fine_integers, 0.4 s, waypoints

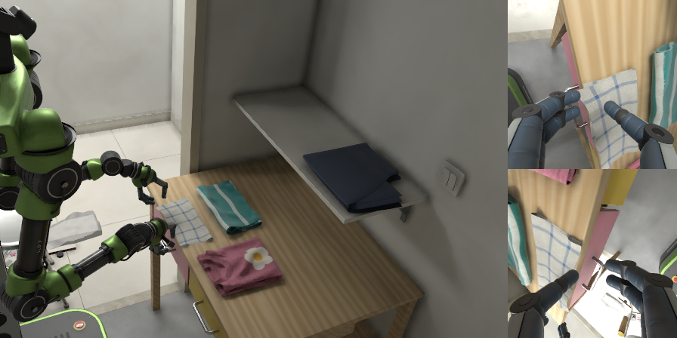R 450 -54 782, 47 30 -83, -75 -35 -56, 34, tips 0 -26 146, 12 25 147, -12 25 147. L 490 165 802, 42 -7 -90, 86 -27 42, 30, tips 0 24 145, 12 -24 146, -12 -23 146. Base. Camera -46 -1356 2104, 43 69 -58, 88 -46 10
45040,-5354,78160,-21983,13635,-3470,3442,0,-2637,14573,1151,2525,14653,-1152,2505,14655,49018,16539,80159,22378,16642,4295,3012,0,2391,14504,1152,-2386,14620,-1151,-2275,14641,0,0,0

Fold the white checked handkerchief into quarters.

43050,-4376,76756,-21153,13036,-4216,3402,0,-2561,14569,1152,2473,14651,-1151,2488,14649,50602,16600,80961,24104,15655,4375,2928,0,2337,14526,1151,-2344,14675,-1152,-2213,14662,-1,5,0
